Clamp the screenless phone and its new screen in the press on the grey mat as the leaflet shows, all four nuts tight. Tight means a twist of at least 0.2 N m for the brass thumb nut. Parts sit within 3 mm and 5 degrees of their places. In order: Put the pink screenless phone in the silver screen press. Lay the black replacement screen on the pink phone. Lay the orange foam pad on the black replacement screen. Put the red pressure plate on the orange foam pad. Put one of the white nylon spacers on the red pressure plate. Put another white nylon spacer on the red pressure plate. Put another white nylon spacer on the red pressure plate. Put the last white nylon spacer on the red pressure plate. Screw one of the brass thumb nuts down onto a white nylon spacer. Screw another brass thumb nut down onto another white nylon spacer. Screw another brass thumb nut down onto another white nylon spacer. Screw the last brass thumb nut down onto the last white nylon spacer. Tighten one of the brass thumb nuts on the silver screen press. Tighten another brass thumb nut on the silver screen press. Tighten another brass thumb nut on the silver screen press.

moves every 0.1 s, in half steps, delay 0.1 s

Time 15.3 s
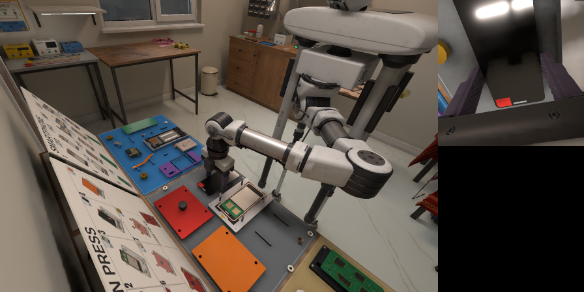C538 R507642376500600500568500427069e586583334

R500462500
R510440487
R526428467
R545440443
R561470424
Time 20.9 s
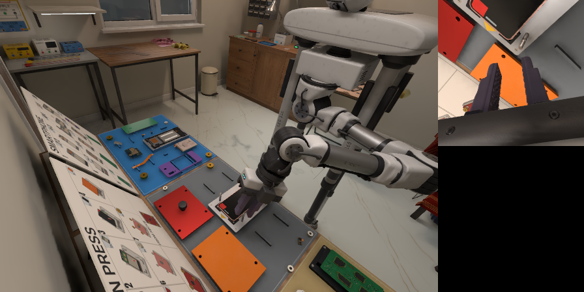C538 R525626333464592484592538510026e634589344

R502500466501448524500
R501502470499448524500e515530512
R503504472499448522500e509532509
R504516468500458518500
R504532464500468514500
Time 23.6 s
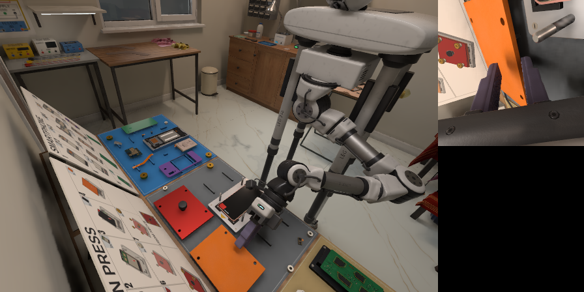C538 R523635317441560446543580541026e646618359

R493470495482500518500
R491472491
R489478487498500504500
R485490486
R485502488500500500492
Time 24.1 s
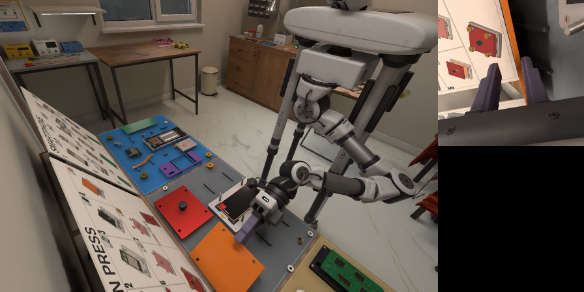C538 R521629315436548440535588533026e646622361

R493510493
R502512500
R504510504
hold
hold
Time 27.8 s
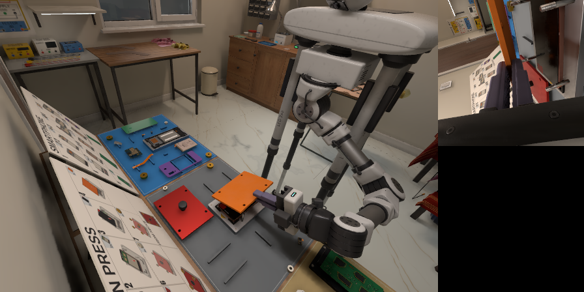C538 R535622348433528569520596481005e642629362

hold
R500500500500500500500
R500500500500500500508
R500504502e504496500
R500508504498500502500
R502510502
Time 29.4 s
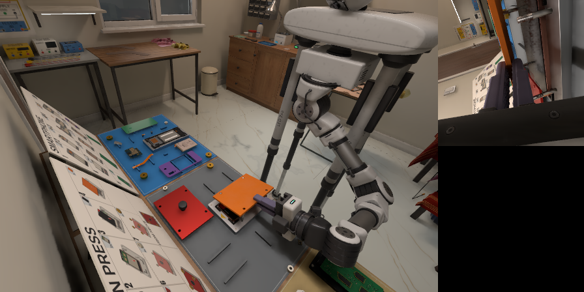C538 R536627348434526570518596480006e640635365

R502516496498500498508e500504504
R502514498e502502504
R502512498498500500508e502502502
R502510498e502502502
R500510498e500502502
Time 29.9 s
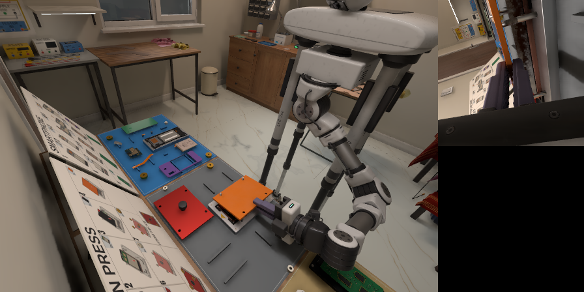C538 R536631347434527570518596480007e639636365

R500506498500500498508
R500504500
hold
R500500500498500500500
R500502500498500500514
R502506498494500495506
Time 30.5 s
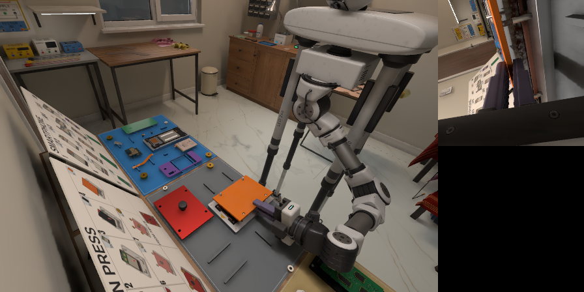C538 R536632347434527570518596480014e639637366

R504508496491500491500
R504510496489500489500
R502512498487500488500
R500512498487500488500
R500510498489500489500
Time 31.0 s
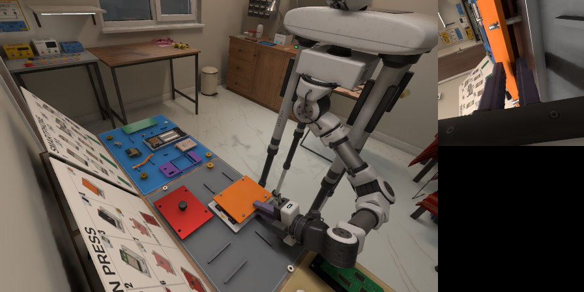C538 R537634347437537568525593473013e641634364

R502508498
R502506498
R507504493
R512500487
R516498484
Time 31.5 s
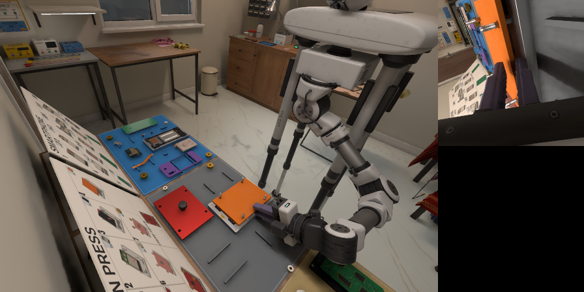C538 R537636346439544566530590468013e641632363

R516498484
R509500489
hold
hold
hold
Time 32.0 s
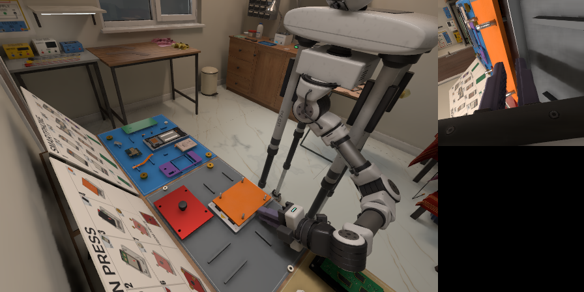C538 R540636343438543566530590468013e642631363

R500480496493500493500
R499458492483502486500e508442469
R493434489476502477500
R483424488471500473532
R460442493467500470500
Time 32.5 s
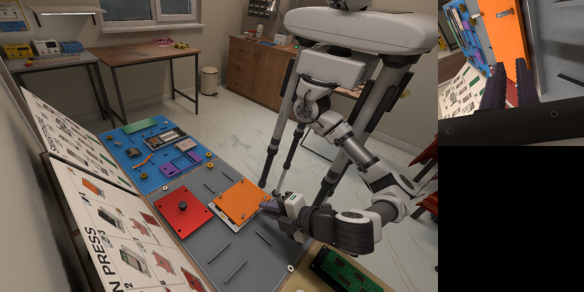C538 R539624341447562558542579455013e642615354

R437470501467500470500
R417494507469500470500
R406506509469500472500
R400510511469500474500
R400510511469500474500
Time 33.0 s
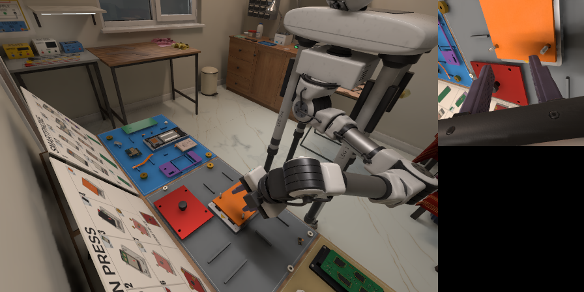C538 R520621342465585539558552437045e628596342

R402508511469500472500e379418466
R402508509469500472500e366416478
R402508509469500472500
R404508509471500474500
R414510508472498477500
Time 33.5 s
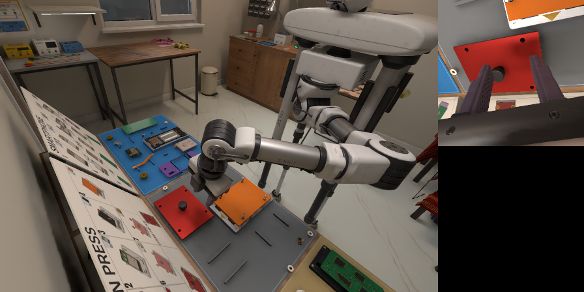C538 R494624345489598514566518427045e595576334

R433518506476498479500
R459530503485500488500
R482536500
R496526500
hold
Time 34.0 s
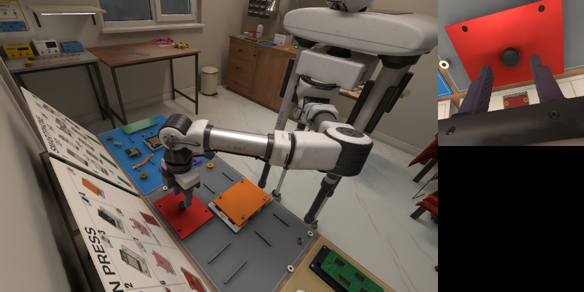C538 R482630346501600500568500426045e572571337

R500502500
hold
R500504500500500500495
R502518500
R502532500502498500500
R500538500502498502505
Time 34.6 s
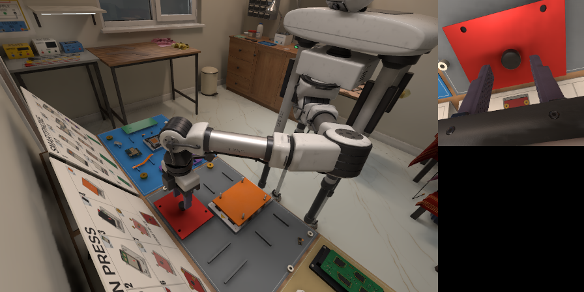C538 R482633346501600500568500426040e572573337

R500534500
R500522500500500500500
R500510500500500500460
hold
hold
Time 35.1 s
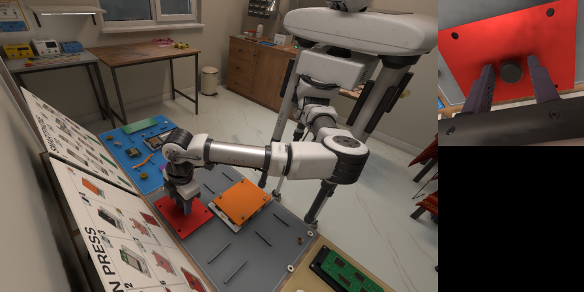C538 R482639346500600501568501427040e572576336

hold
R500500500
hold
R500496500
R500478500
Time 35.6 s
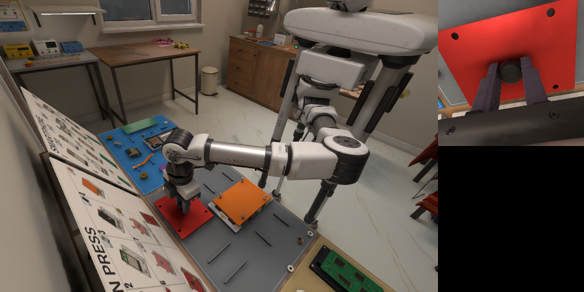C538 R482639346500600501568501427025e572576336

R502454500500498500500
R514434504500494500500
R530428505500482500500
R553450510500450500500
R575476515500418500500
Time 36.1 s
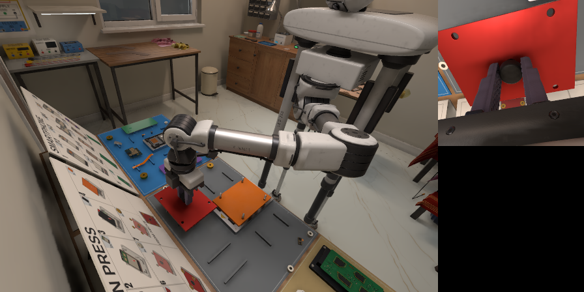C538 R485627347500600501572501431025e575570337

R592494519500402500500
R600498520500398500500
R604498520502398498500
R602498522502400500500
R598500521500404500500
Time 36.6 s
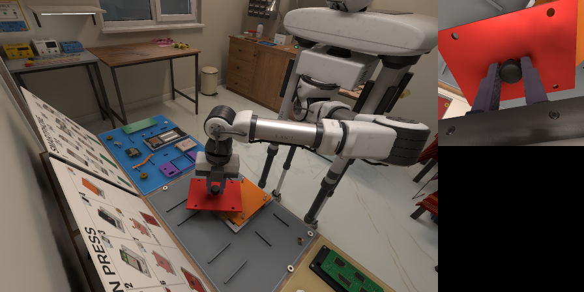C538 R511624352500600500599500517025e603560339

R588500518500414498500e587500516
R563502513502438498500e562520507
R536506506502464500500
R516506504500484500500
hold
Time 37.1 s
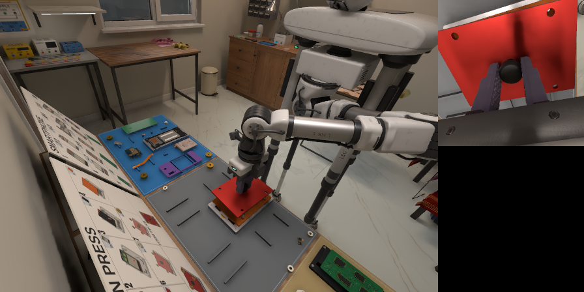C538 R527625355500600501575500566025e617560341

R500498500
hold
hold
R500506500
R498512500
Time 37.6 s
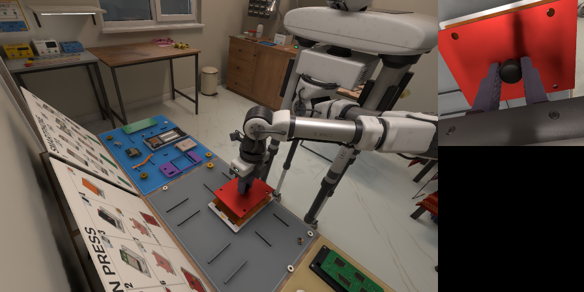C538 R528626355500600500573500568025e617560342

R498516500
R500514500
R500518500
R500524500
R500522500
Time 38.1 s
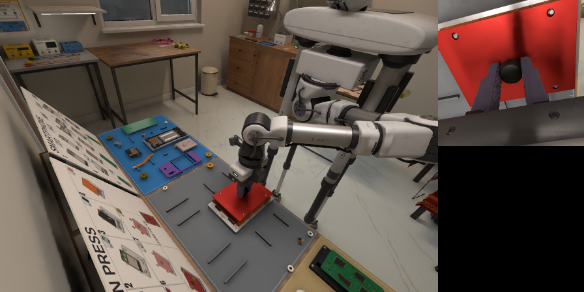C538 R528631355500600500573500568025e617563341

R500514500
R500506500
hold
hold
hold
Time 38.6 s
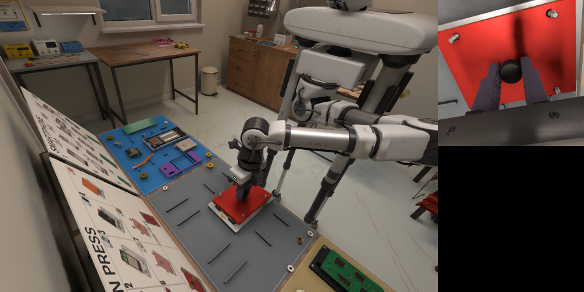C538 R528633355500600500573500568025e616564340

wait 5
R500498500
hold
hold
hold
R500500500500500500514
R500500500500500500509
hold
hold
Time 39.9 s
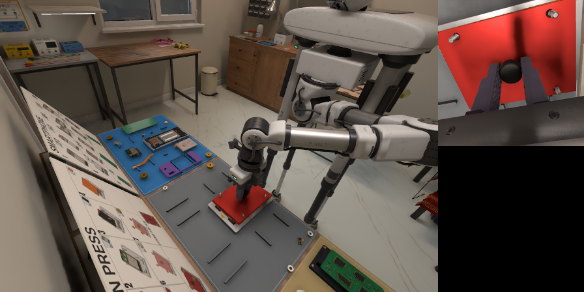C538 R528633355500600500573500568025e616564340

hold
R500484500
R504464498500500500495
R532464484500504498500
R568480466500508498500
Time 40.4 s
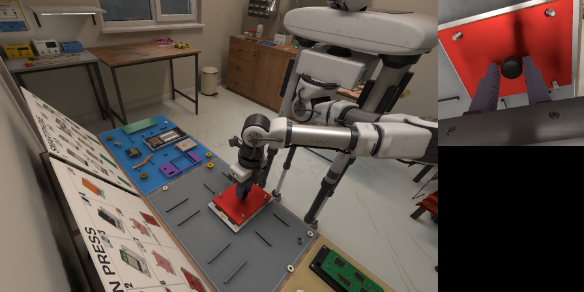C538 R528629355499600500573500568029e617562341

R590494454502510500500
R596500451500510500500
R596500451500508500500
R596500453500510500500
R596500453500510498500
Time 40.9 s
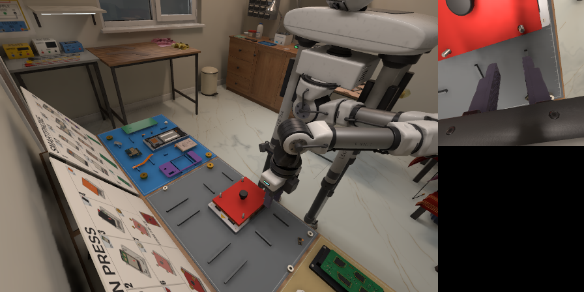C538 R552627343499600500579500562029e644566354

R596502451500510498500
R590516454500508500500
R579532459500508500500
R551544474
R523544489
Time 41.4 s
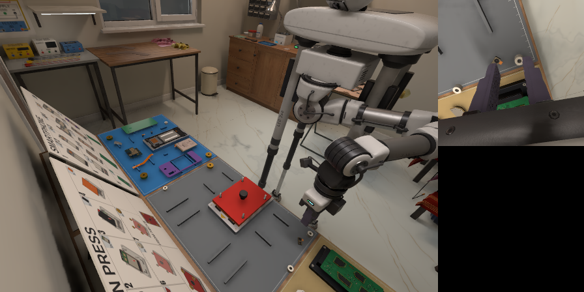C538 R575631331499600501584500555029e659572366

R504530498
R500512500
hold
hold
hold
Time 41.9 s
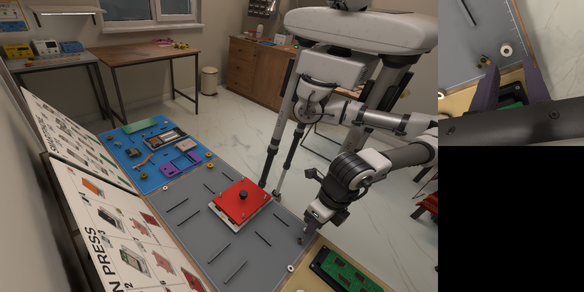C538 R576636331500600501584500555029e659574366

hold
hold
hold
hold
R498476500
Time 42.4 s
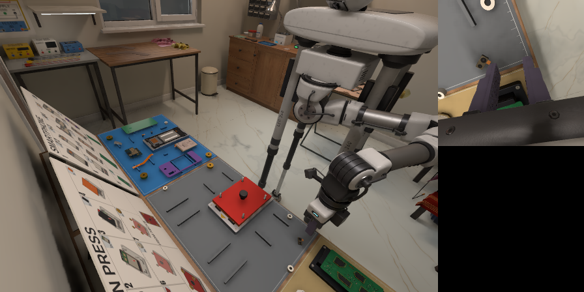C538 R576636331500600500584500555029e659574366

R496454496500506500500
R484452480500528498500
R468464464500554498500
R452480446500580500500
R443492433500598502500
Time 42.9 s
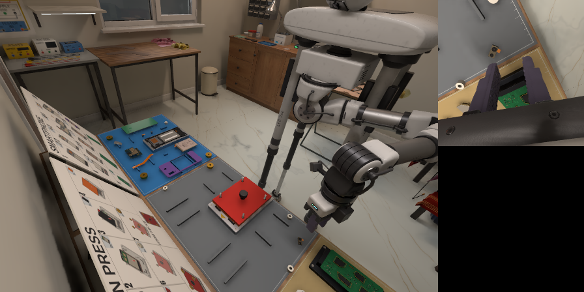C538 R573628327501600500593499537029e655571362

R440500429500606500500
R439506433500604500500
R450520444500586500500
R463534457498564500500
R479542473498536500500
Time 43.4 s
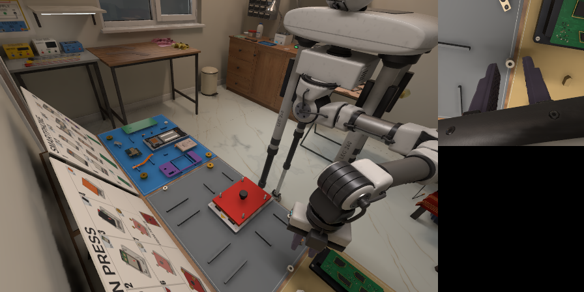C538 R557629309500600501585500448029e637577347

R491544489
R498528496
R500512500
R500500500
hold
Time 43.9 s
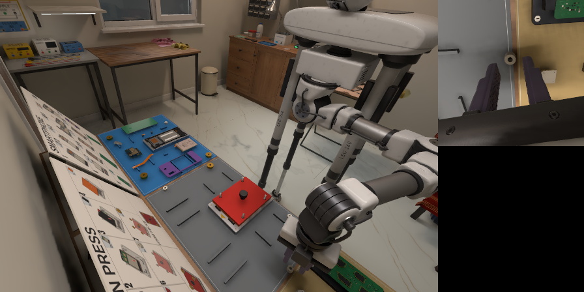C538 R555636307500600500580500439029e636580346

hold
hold
R500514500500500500495
R500528500
R500534502
R500528502
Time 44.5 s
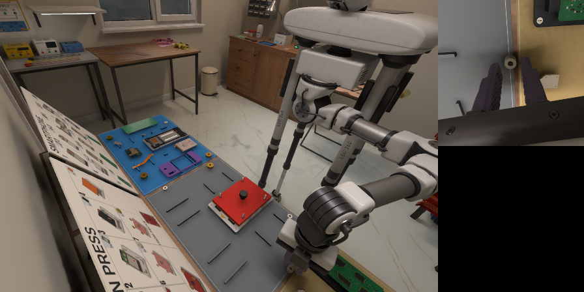C538 R555640307500600500580500440024e636581346

R500518500
R500508498500500502485
hold
hold
hold
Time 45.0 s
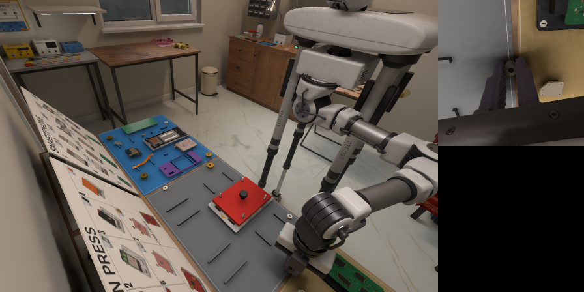C538 R555643307499600500580501440013e637584346

R500498500
R500480502
R498458504
R486434513
R475426523502494498500
R468440535500464498500
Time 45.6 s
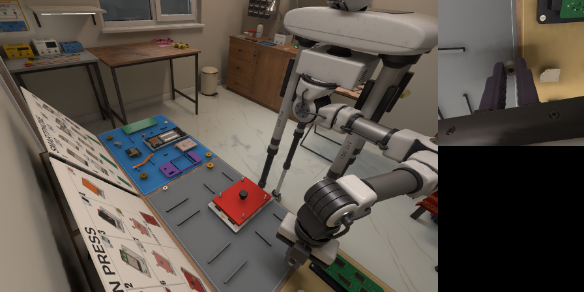C538 R553633308499600500580501440013e636580346

R461464542500432500500
R451484555500412500500
R440494564500404500500
R433500571500402502500
R433500573500402502500
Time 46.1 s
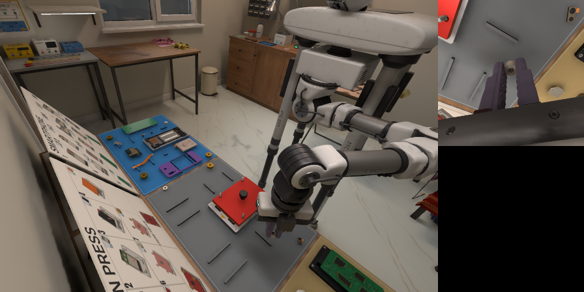C538 R539626324500600500599500512013e627570343

R437500571500408502500
R445500562500418500500
R461506542500442500500
R479512524502468500500
R493510509502488502500
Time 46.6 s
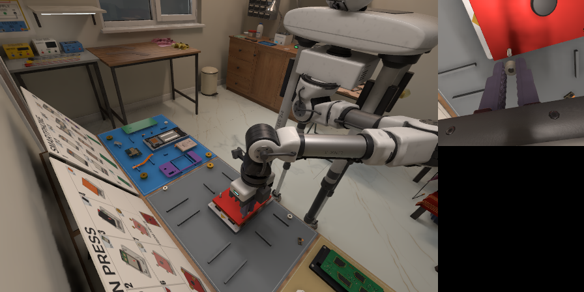C538 R527627337501600500576500566013e618564341

R498504502
hold
hold
R500508500
R498518502500498498500
R498520502
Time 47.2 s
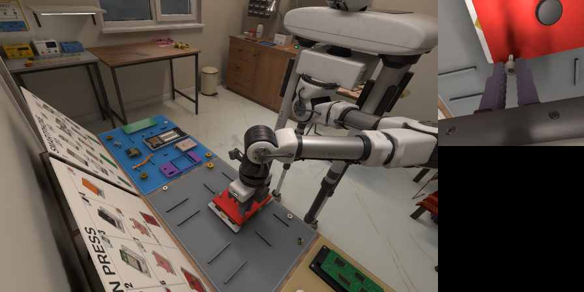C538 R527629338500600500574500568013e617566340

R500518500
R500520500
R500522500
hold
hold
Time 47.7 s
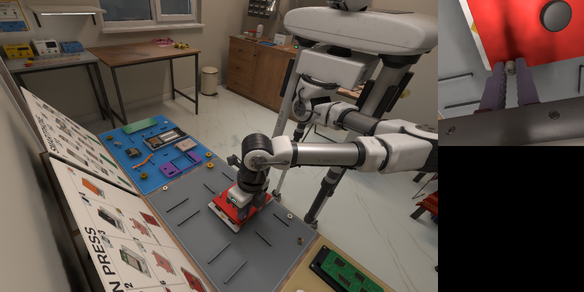C538 R526634338501600501573499568013e616568339

R500500500
hold
R500502500500500500515
R500500500500500500512
hold
R500500500
hold
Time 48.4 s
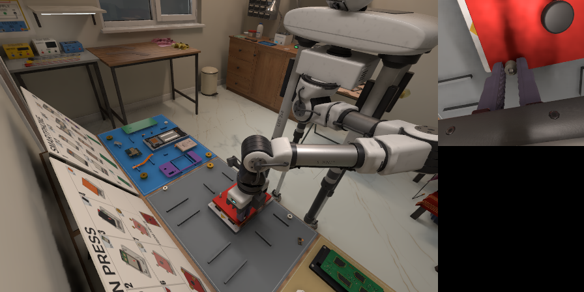C538 R526634338500600501573499568027e616568339

hold
R500496500
R500480500
R504464500500496500504
R524464505500474502500
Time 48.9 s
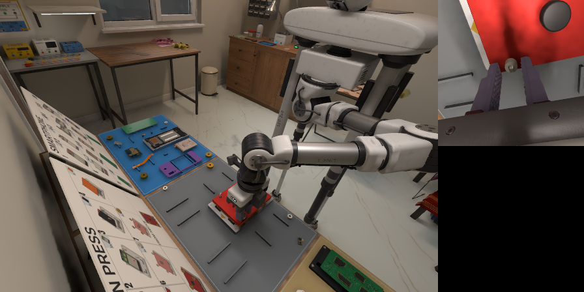C538 R527631338500600501572499569025e617566340

R549472510500448502500
R571486512500426500500
R585496514500412500500
R591500514500406500500
R591500514500406500500
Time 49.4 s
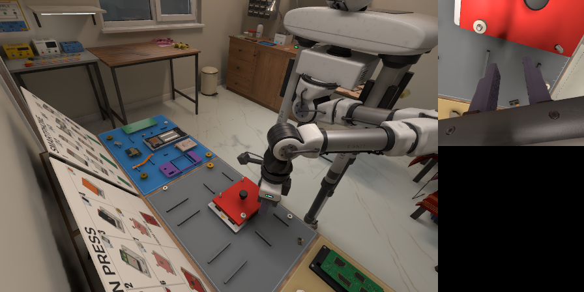C538 R545627341499600500515500599029e635559350

R585502516500406498500e577508549
R575506515502408498500e569522544
R563522511502428500500e556518541
R549536508500454500500
R530542505500478498500
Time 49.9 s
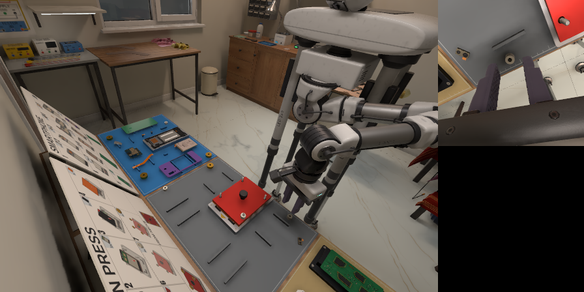C538 R563631344499600500448499586029e651561362

R512540501
R502524500
hold
hold
R500500500
R500504500500500500495
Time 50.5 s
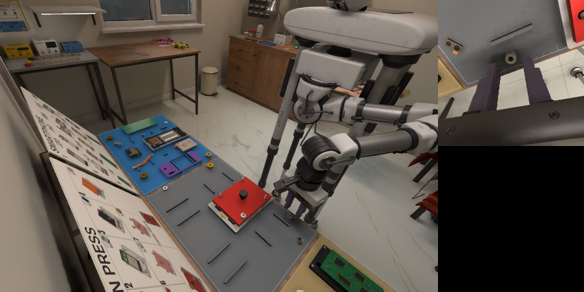C538 R565636344500600501446500584029e652563362

R498514500
R498524500
R498530498498500500505
R500528500
R500518500
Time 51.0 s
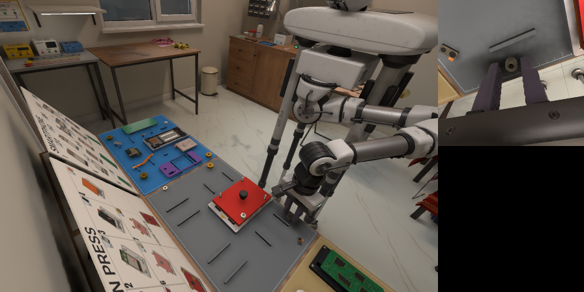C538 R564642344500600500446500584024e651565360

R500508500500500502485
hold
R500500500
hold
hold
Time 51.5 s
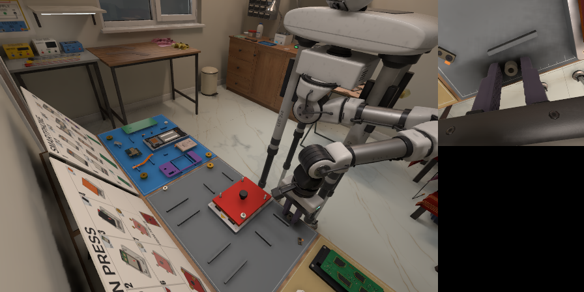C538 R564643344500600500446500584017e652566360

hold
R500496500
R500480500
R498460502
R487438507
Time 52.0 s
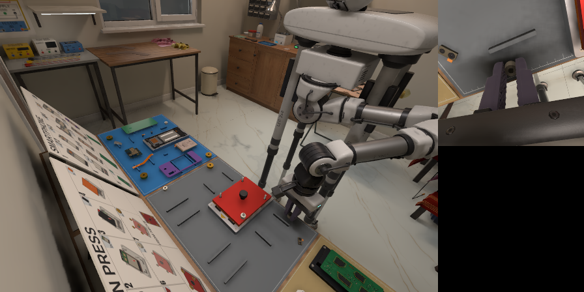C538 R564640344500600500446500584013e652565361

R479426512500506500500
R474442515500538498500
R474468515502572498500
R470486517502590500500
R465492520502594500500
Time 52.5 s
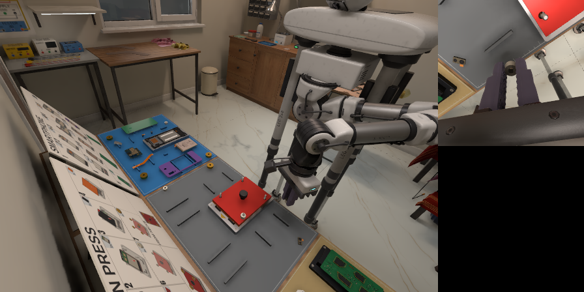C538 R558627348500600500485500599013e647561358

R461496524500596500500
R457500525500596500500
R459500525502590500500
R463502522502580500500
R474506515500556502500
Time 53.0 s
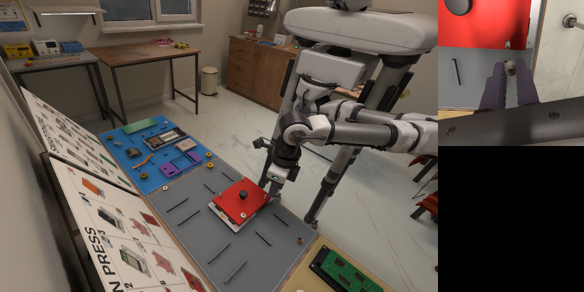C538 R548626354500600501563499578013e638567349

R485512510500532502500
R493508505500514500500
hold
hold
hold
